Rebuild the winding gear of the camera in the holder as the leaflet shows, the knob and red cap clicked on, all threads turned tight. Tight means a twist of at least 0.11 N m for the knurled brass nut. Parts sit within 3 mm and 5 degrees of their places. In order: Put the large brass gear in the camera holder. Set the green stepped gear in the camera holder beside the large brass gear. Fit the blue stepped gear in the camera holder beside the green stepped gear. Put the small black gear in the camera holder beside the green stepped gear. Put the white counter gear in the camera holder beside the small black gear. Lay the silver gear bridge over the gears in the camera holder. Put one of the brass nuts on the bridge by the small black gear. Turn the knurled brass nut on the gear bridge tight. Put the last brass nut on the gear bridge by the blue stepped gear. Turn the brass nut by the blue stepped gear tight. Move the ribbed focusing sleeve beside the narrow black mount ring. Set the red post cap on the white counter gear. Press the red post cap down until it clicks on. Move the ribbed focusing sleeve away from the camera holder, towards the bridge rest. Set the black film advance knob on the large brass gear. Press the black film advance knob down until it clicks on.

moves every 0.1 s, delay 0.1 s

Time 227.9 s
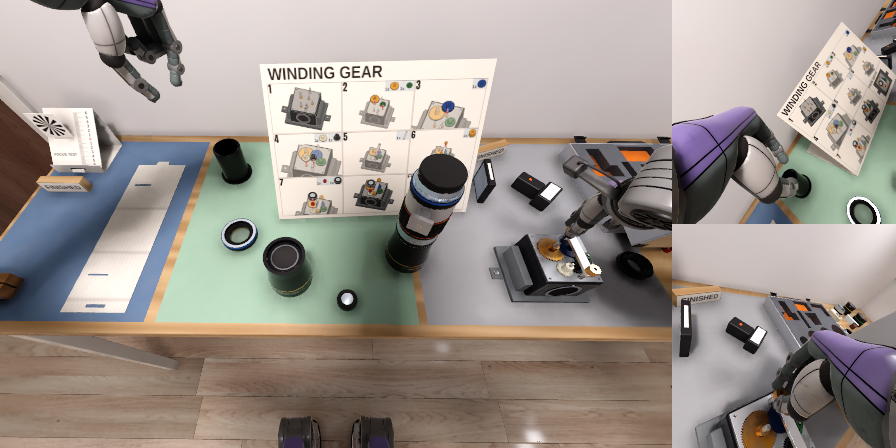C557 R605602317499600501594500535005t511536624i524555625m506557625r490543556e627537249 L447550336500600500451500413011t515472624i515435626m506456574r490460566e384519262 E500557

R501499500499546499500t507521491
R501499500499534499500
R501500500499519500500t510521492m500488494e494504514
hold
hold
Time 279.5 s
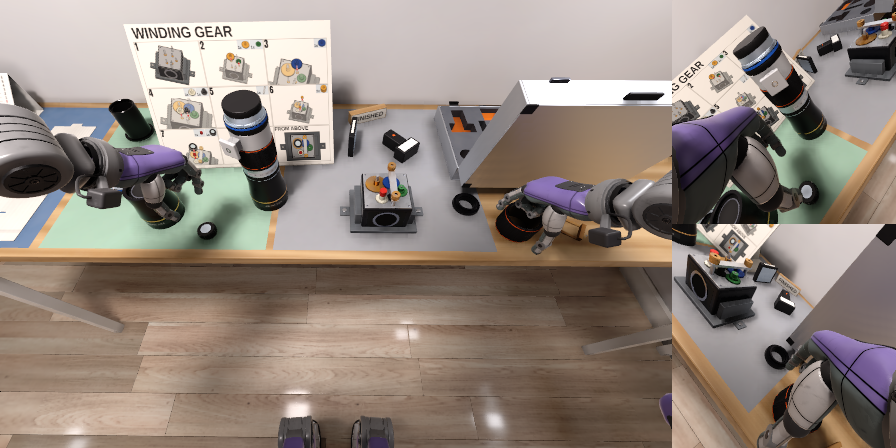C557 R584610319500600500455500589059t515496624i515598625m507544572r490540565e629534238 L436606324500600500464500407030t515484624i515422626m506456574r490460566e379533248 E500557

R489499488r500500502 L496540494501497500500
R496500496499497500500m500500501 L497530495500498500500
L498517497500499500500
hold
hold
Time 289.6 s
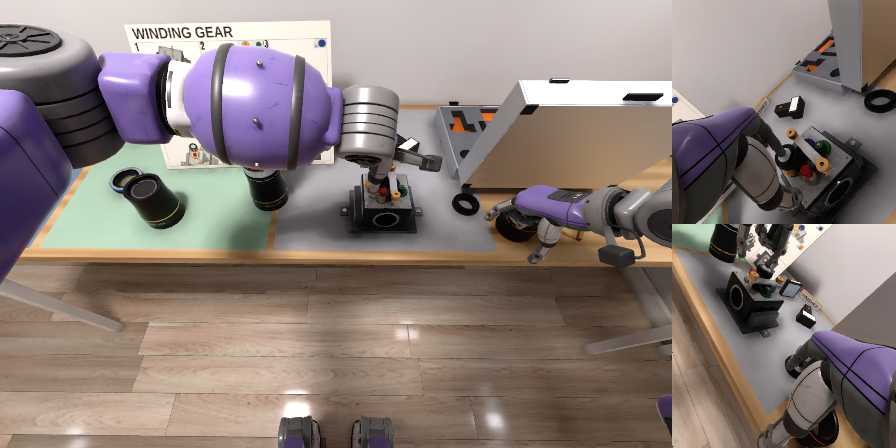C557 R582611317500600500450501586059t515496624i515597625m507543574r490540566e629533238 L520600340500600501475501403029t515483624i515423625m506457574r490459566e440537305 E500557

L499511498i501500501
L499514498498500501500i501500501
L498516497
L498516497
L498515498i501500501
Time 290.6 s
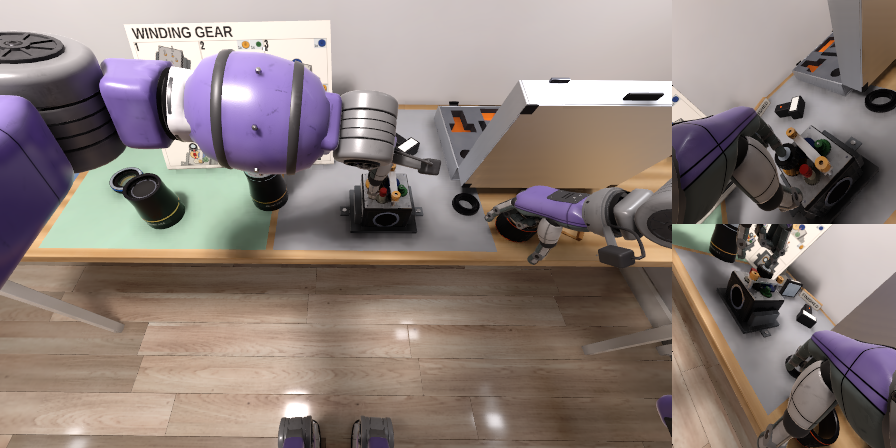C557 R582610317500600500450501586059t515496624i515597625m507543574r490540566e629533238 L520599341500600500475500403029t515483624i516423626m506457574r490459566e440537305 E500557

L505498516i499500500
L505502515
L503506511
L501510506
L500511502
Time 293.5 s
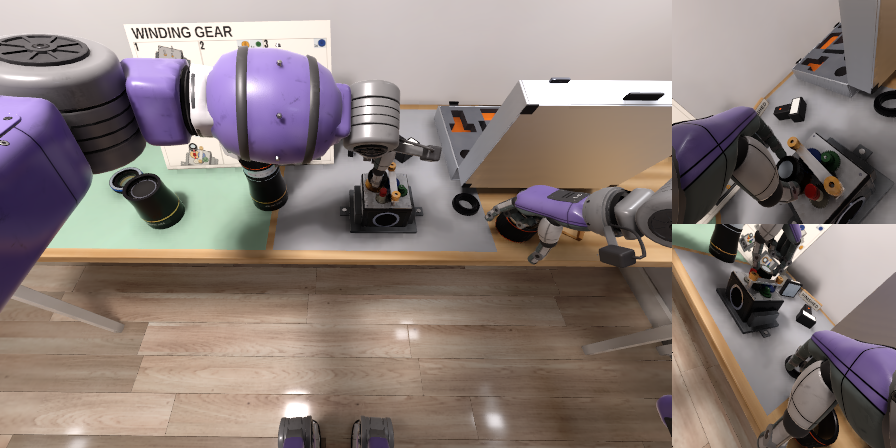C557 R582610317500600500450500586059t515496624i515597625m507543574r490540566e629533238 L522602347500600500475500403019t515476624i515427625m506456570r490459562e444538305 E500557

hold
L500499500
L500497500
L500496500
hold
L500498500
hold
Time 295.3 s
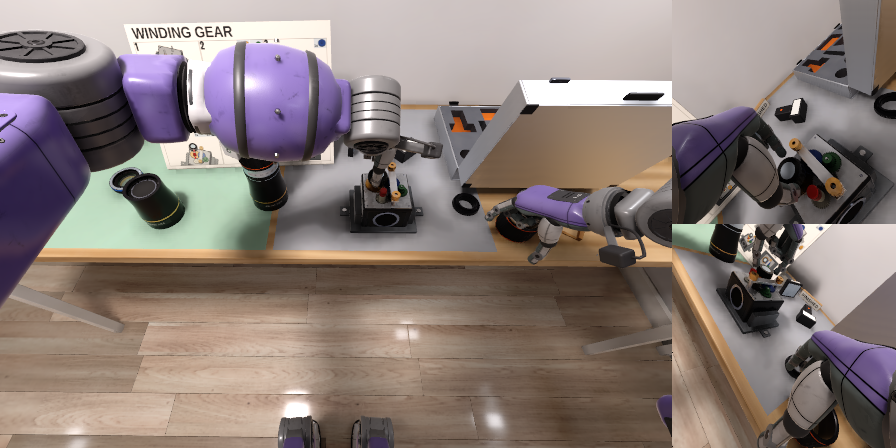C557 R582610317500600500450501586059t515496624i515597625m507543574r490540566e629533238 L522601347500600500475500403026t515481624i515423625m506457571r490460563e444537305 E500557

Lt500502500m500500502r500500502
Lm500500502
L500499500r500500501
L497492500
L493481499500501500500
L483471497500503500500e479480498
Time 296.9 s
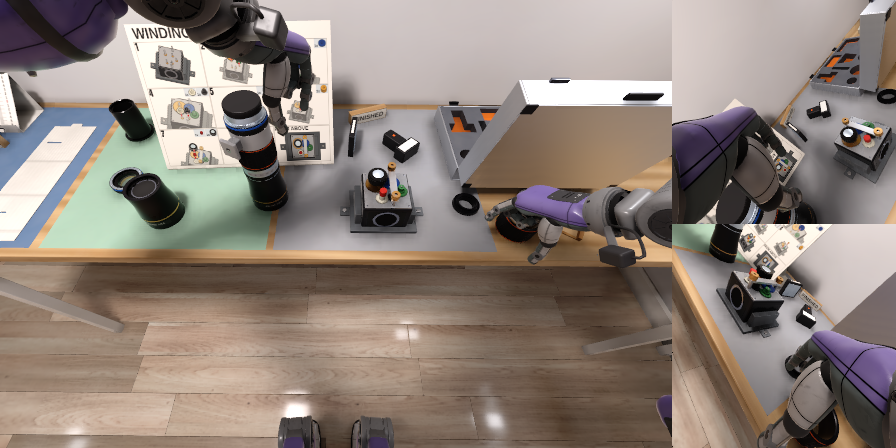C557 R582610317500600500449500586059t515496624i515597625m507543574r490540566e629533238 L480558338501600501455501411029t515483624i515423625m506457574r490460566e400516283 E500557

L472475494499504501500
L483484497499502500500
L493494499
hold
hold
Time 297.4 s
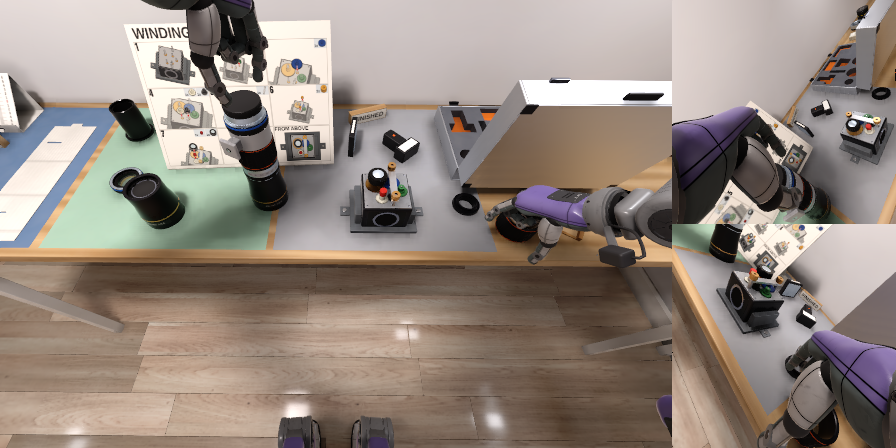C557 R582610317500600500450501586059t515496624i515597625m507543574r490540566e629533238 L472550336500600500451500413029t515483624i515423625m506457574r490460566e395514277 E500557

hold
hold
hold
hold
hold
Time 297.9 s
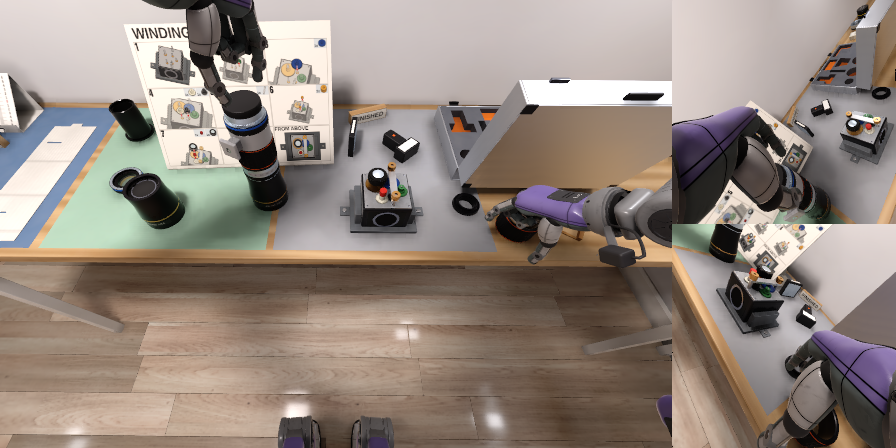C557 R582610317500600500449501586059t515496624i515597625m507543574r490540566e629533238 L472550336500600500451500413029t515483624i515423625m506457574r490460566e395514277 E500557

hold
hold
hold
hold
hold
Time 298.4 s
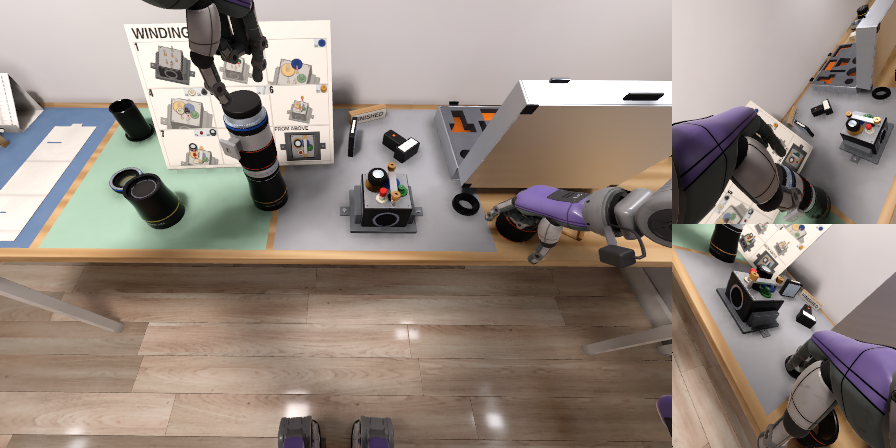C557 R582610317500600500449500586059t515496624i515597625m507543574r490540566e629533238 L472550336500600500451500413029t515483624i515423625m506457574r490460566e395514277 E500557

done
